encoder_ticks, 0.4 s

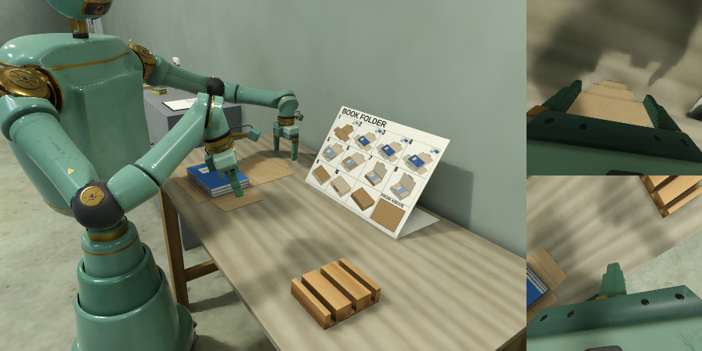R joints 57 27 -49 109 100 -133 -93, 488 -121 181, 26 11 -96, 36 -93 -1, 0. L joints 55 50 -50 59 -146 103 14, 512 485 45, -2 0 -100, 70 -71 -1, 110. Torso joints 388. Base. Camera 712 -867 592, -19 88 -43, 98 21 -1
2697,2352,1492,3287,3185,531,988,0,2679,2622,1477,2725,388,3214,2211,110,388,0,0,2048

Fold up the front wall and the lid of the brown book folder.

2714,2242,1393,3256,3215,525,1029,0,2682,2619,1465,2718,393,3200,2219,110,388,0,0,2048
